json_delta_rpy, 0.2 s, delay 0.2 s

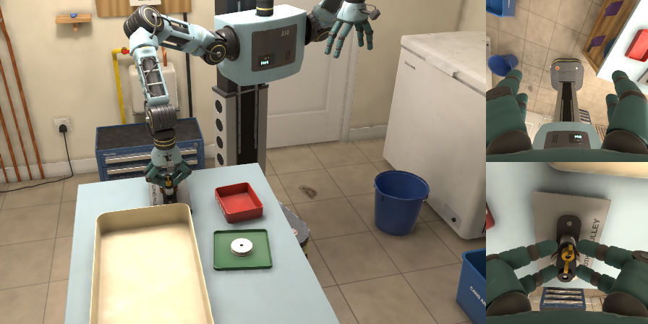R 349 -547 70, 0 0 -100, -27 -96 0, 20, tips 19 -17 109, 19 19 109, -19 18 109, -19 -19 109. L 475 2 421, 0 0 -100, 0 -100 0, 112, tips 19 66 131, 19 -66 131, -19 -66 131, -19 66 131. Base. Camera 1460 -1008 859, -72 47 -52, 54 84 0

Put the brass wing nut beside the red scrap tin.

{"right": {"rotation": {"roll": 0.2, "pitch": 0.2, "yaw": 0.1}, "grip": 0.05, "thumb": {"thumb_x": 0.0, "thumb_y": 2.8, "thumb_z": 0.0}, "index": {"index_x": 0.0, "index_y": -2.6, "index_z": 0.0}, "middle": {"middle_x": 0.0, "middle_y": -2.7, "middle_z": 0.0}, "ring": {"ring_x": 0.0, "ring_y": 2.8, "ring_z": -0.1}}}
